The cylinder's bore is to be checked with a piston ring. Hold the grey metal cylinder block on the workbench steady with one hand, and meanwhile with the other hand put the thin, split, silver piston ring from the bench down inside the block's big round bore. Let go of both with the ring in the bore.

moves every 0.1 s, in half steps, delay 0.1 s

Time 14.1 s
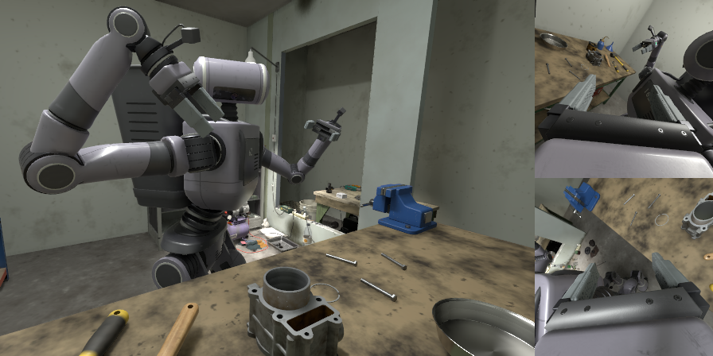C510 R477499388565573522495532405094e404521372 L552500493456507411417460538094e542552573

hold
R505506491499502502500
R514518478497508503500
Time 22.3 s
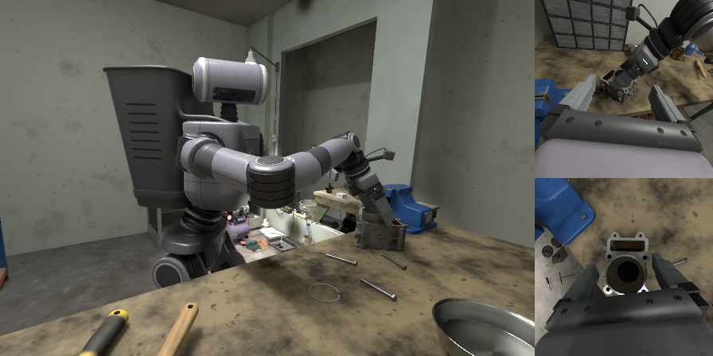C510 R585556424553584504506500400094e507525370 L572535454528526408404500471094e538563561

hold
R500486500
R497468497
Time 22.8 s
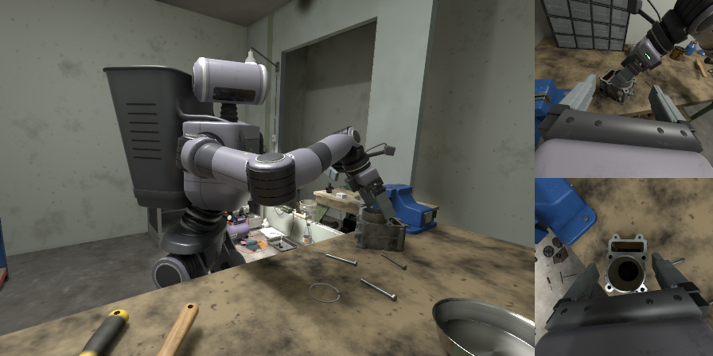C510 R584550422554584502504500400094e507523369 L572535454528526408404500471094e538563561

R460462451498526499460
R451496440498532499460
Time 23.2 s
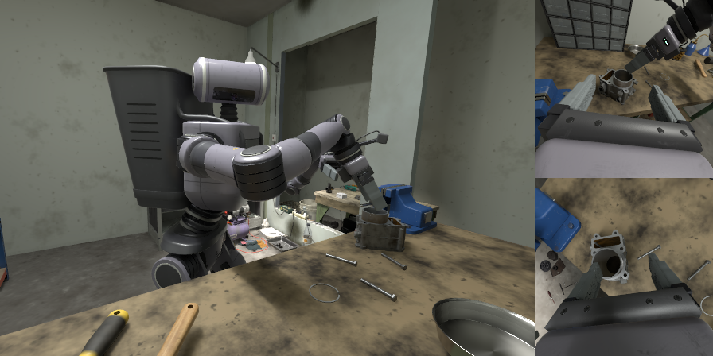C510 R574546411554583490482500402054e499521363 L572535454528526408404500471094e538563561

R448532435498536499465
R446534436498536499500
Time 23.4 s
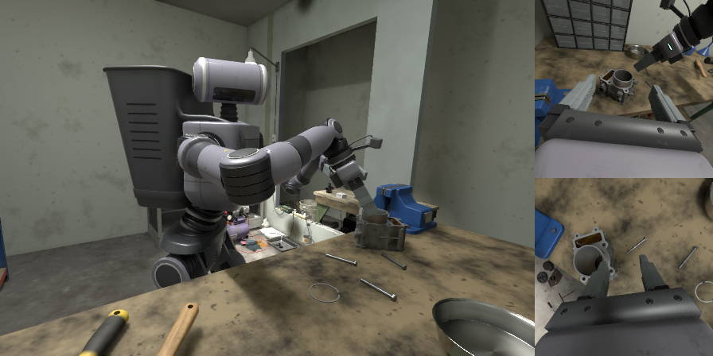C510 R569550404553583482469499405054e494522360 L572535454528526407404500471094e538563561

R446534436498536499500
R446532436498536499500 L501500498
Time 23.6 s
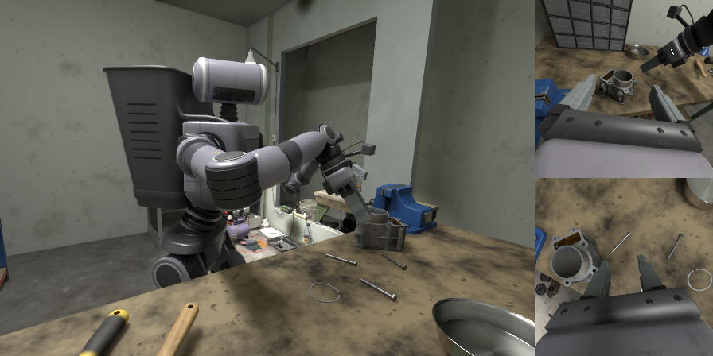C510 R565552399552582477460499408033e491523358 L572535454528526408404500471094e538563561

R446532436498536499500 L503506490
R446532436500536500500 L508514475
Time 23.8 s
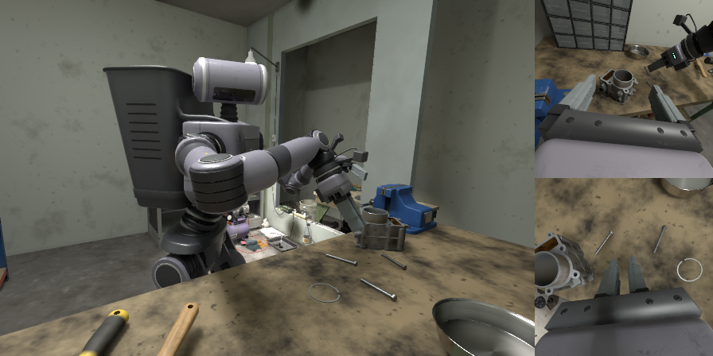C510 R559556392549582470448500414019e485524356 L572535454528526408404500471094e538563561

R446532436500536500500 L513526456
R445532438498536499500 L518536442
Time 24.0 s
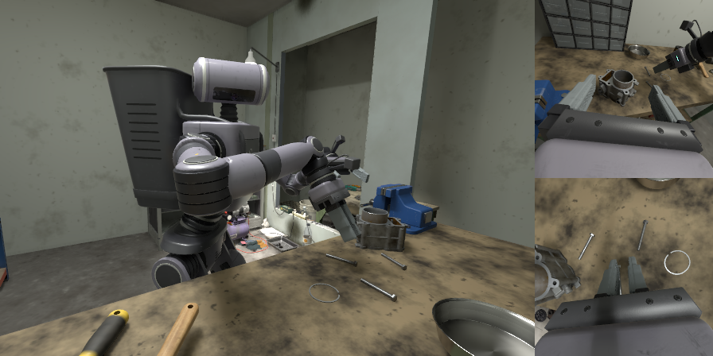C510 R552560383544582462435500424019e477525353 L574538449528526407404500471094e538564557

R445532438498536499500 L520540436
R447530439498534499500 L520538439
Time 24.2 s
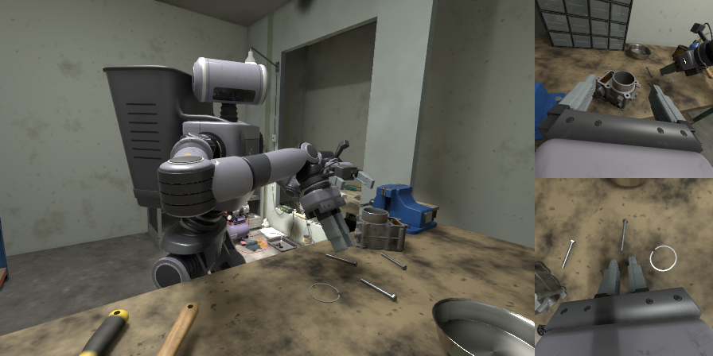C510 R547563378540581458428500431019e474525352 L575541444528526407404500471094e538564554

R456526450498528499500 L516528453
R469518466498520499500 L509518471
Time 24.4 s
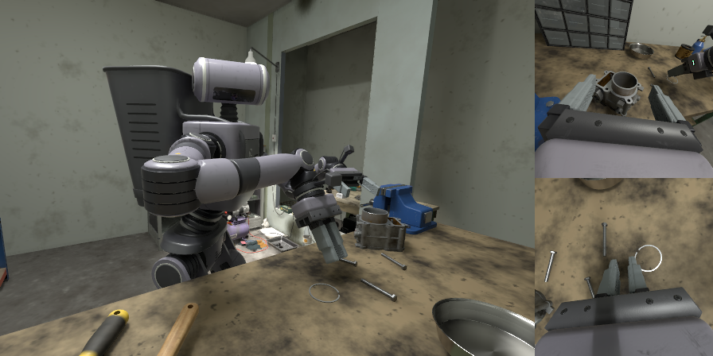C510 R542566372535581453420500440019e468524351 L577545437528526407404500471094e538565549

R483510483500510500500 L506508487
R494504492500504500500 L502504494
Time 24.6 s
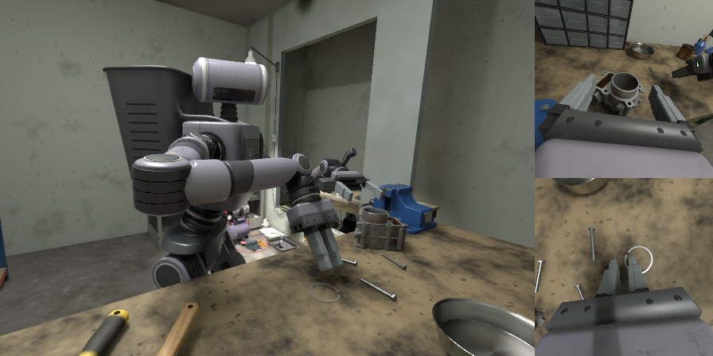C510 R539568369533581451416500445019e465524351 L578547435528526407404500471094e538565546

hold
R498500499
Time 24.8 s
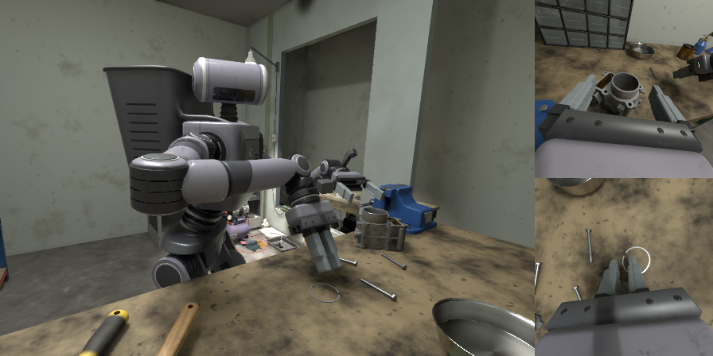C510 R539568368532581450416501446019e463524351 L578547434528526407404500471094e538565545

hold
R500500500
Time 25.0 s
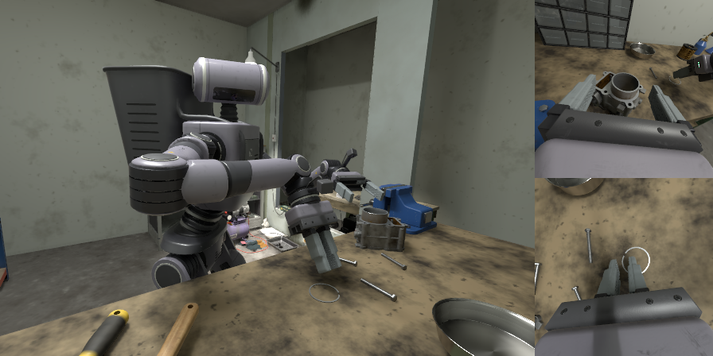C510 R538568368532581450416500446019e463524350 L578547434528526407404500471094e538565545

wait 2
R508506494 L500510487
R514512486 L503520471
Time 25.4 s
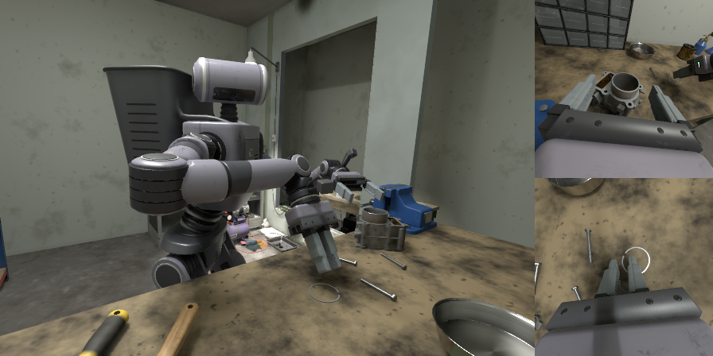C510 R538568368532581450416500446019e463524351 L578547434528526408404500471094e538565545

R517522483e509496502 L506530453
R516528487e509500502 L510534445
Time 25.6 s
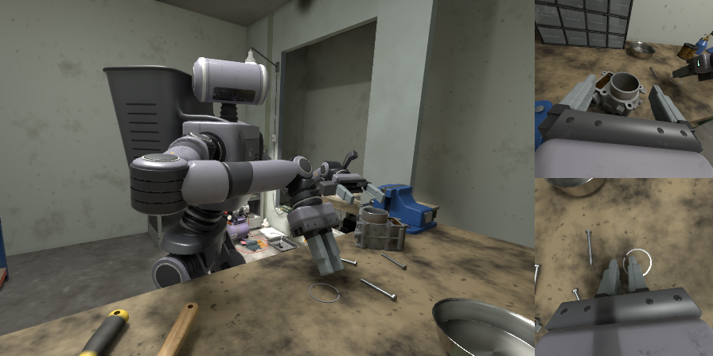C510 R540569367532581450416500446019e464524351 L578549431528526408404500471094e538565543

R509524492 L509528452
R503522497 L507518467500498500460
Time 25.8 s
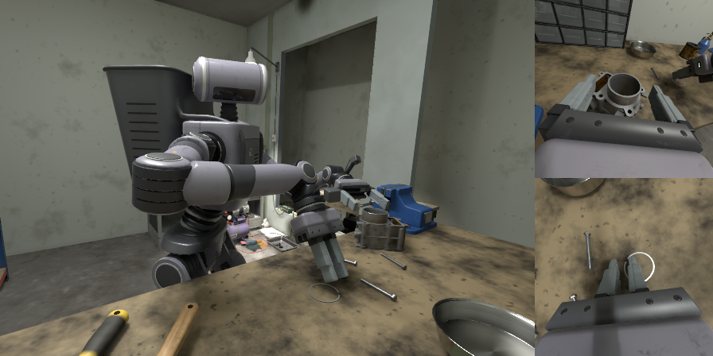C510 R542573365532581450416500446019e465524351 L580553424528526407404500471094e537564536

R500516500500502500500 L504508483500498500460
R500512500 L502504494500500500460
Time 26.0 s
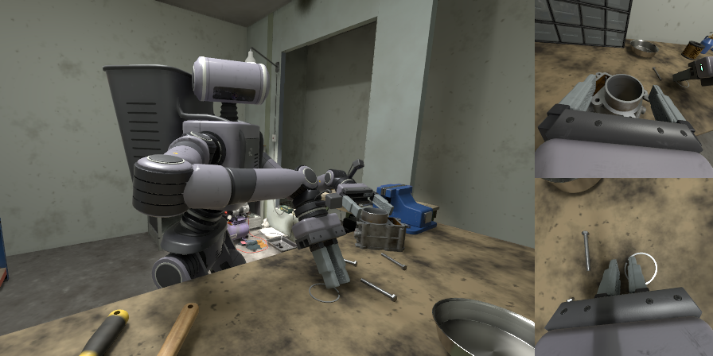C510 R542575365532581450416500446019e465525351 L580555421528526408404500471094e537564534

R500508500 L502500501
L502500501500500500460
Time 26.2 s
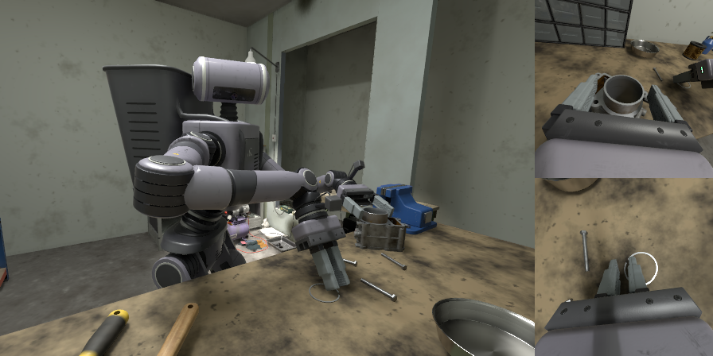C510 R542575365532580450415500447019e465525351 L580555421528526408404500471073e537564534

L500500500500500500490
L500500500500500500490
L500500500500500500490
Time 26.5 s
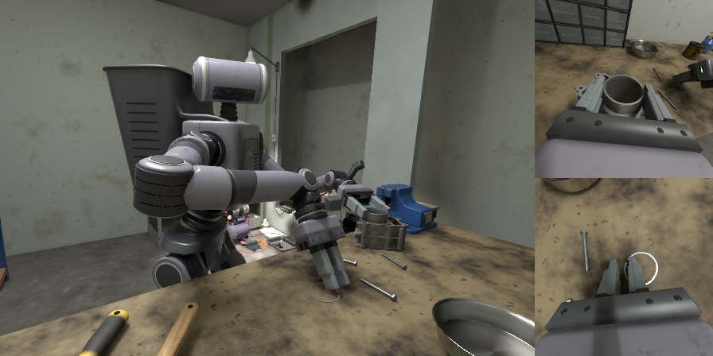C510 R542575365532580450415500447019e465525351 L580555421528526408404500471066e537564534

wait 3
R500508500502500501494
hold
hold
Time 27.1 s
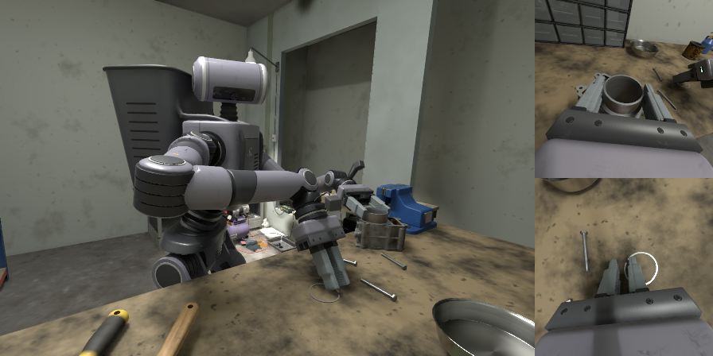C510 R542575365532580450415500447019e465525351 L580555421528526408404500471066e537564534

R500508500502498501495
hold
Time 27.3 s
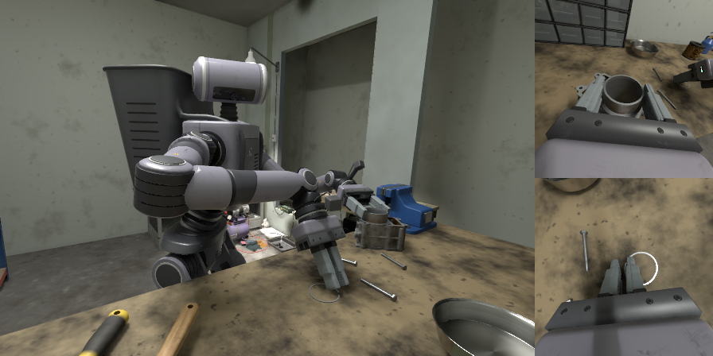C510 R542575365532580450415500447010e465525351 L580555421528526408404500471066e537564534

R500508500502500501497
hold
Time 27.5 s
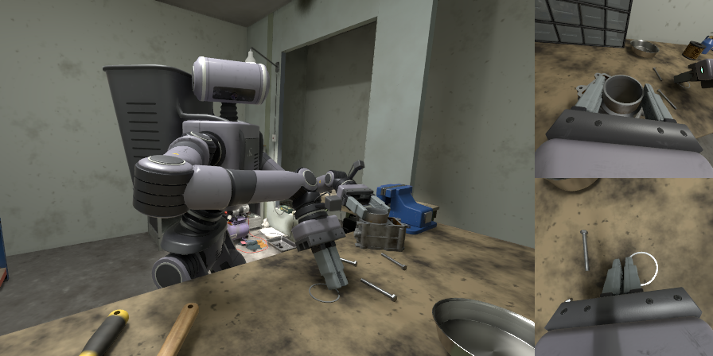C510 R542575365532580450416500446003e465525351 L580555421528526408404500471066e537564534

R500508500500500500497
hold
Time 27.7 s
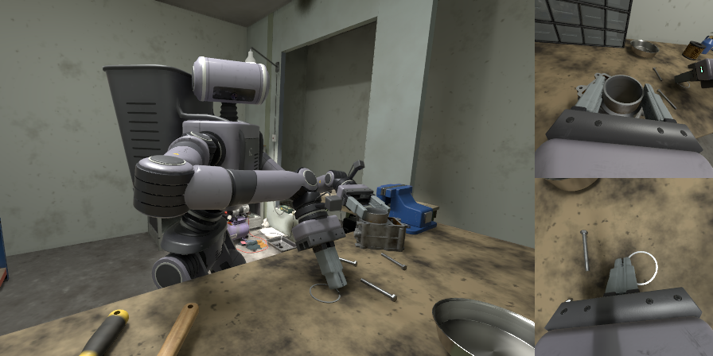C510 R542575365532580450416500446001e465525351 L580555421528526408404500471066e537564535

R500510500502500501500
R498510499502500501504
hold
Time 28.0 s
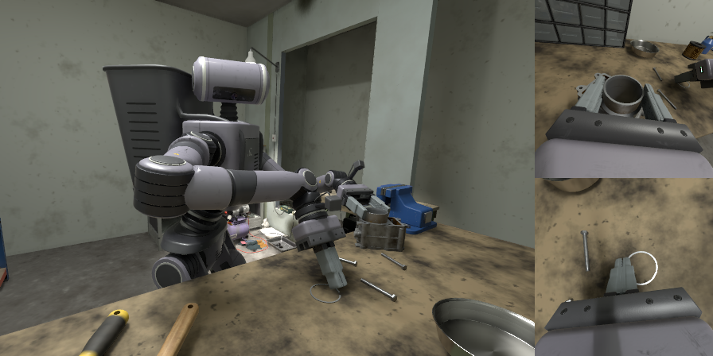C510 R542575365532580450416500446001e465525351 L580555421528526408404500471066e537564535

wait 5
R499496502503496503500
R500482503507490501500
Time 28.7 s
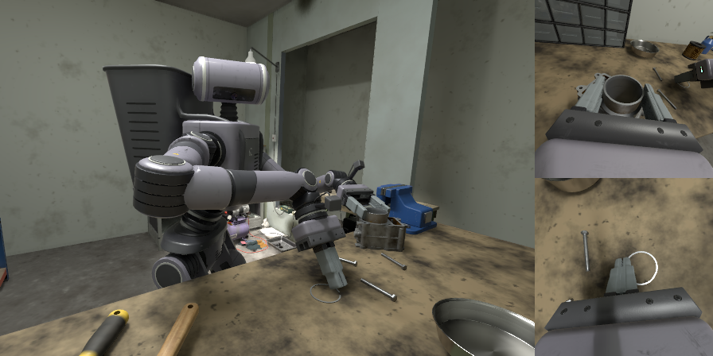C510 R542575365533580450416501446001e465525351 L580555421528526408404500471066e537564534

R505474504511482496500
R507474511515474494500
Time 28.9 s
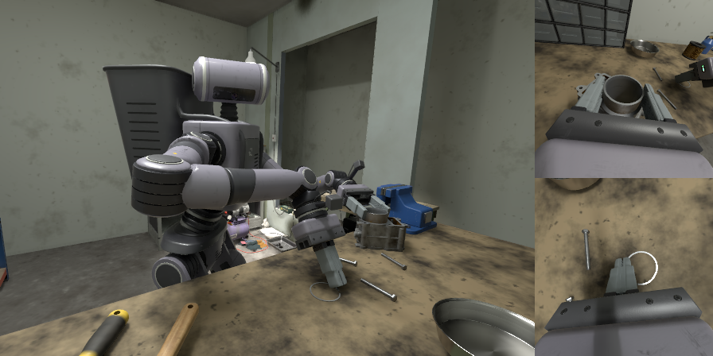C510 R542574365534581452417501444001e463524351 L580555421528526408404500471066e537564535

R515474523518468491500
R526470538518466491500
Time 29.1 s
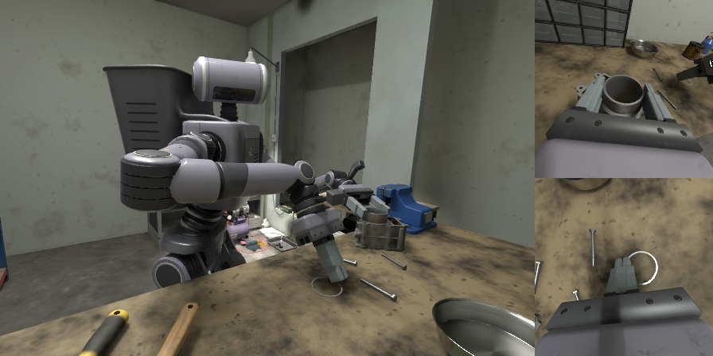C510 R543571366539583460423506437001e459522350 L580555421528526408404500471066e537564535

R536466554518468491500
R544462563516468493500
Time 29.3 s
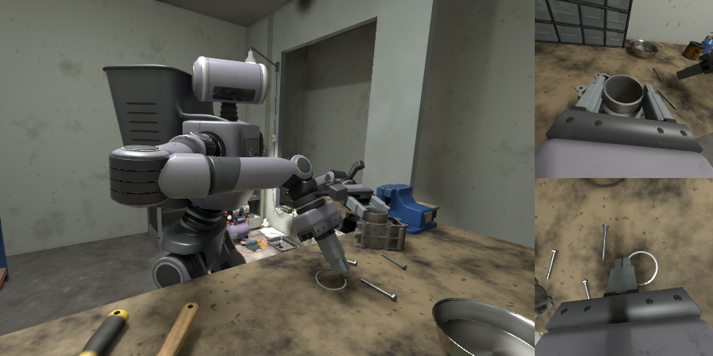C510 R546567371548584473434514426001e457521350 L580555421528526408404500471066e537564535

R549460573516468493500
R552460578518468494500
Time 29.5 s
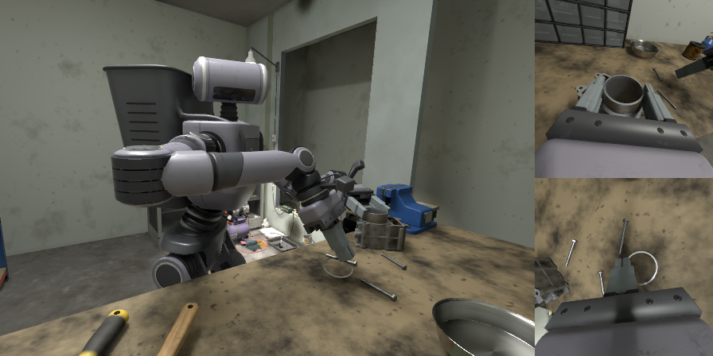C510 R551563378552584484443520420001e461521350 L580555421528526408404500471066e537564535

R554460579519468493500
R554458579518468491500
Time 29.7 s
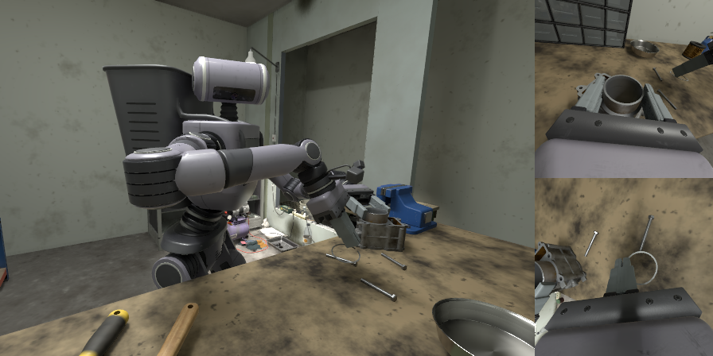C510 R557558387555583496454527416001e467522351 L580555421528526408404500471066e537564535

R551458579518468491500e555500510
R551458579518468491500
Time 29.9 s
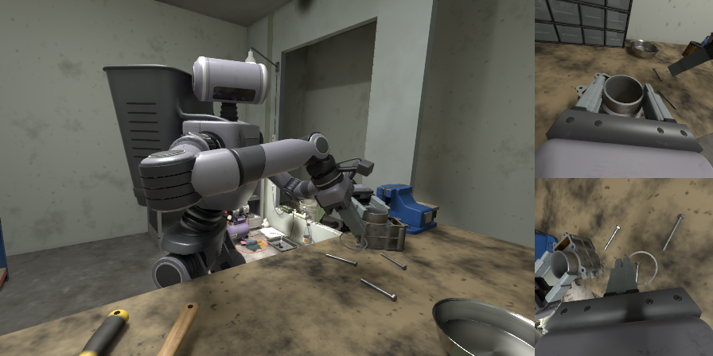C510 R561555393557582505462532413001e470523351 L580555421528526408404500471066e537564535

R551456579516468493500
R549456578516468493500
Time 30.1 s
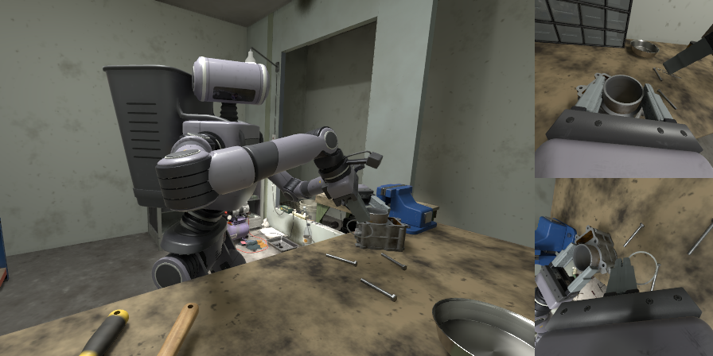C510 R568549404558579520476540412001e479523353 L580555421528526408404500471066e537564534

R549456578518468491500
R548460577518468491500
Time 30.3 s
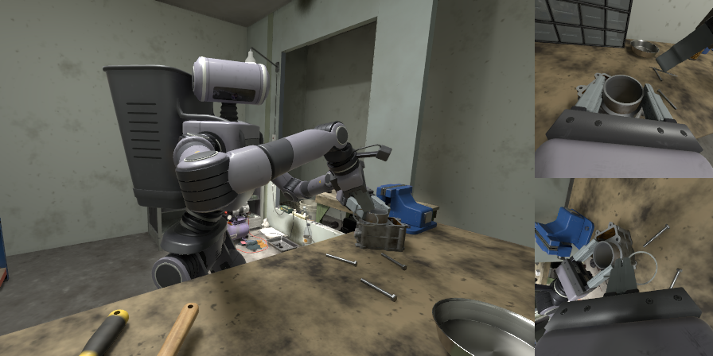C510 R573545412556576532488546412001e486523356 L580555421528526408404500471066e537564534

R544468571518468491500
R537478562518470491500
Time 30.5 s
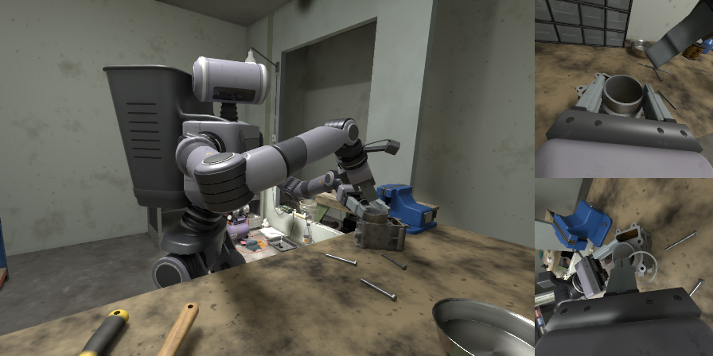C510 R578541420554572543499552414001e492524359 L580555421528526408404500471066e537564534

R523496541515474494500
R512508523512480495500
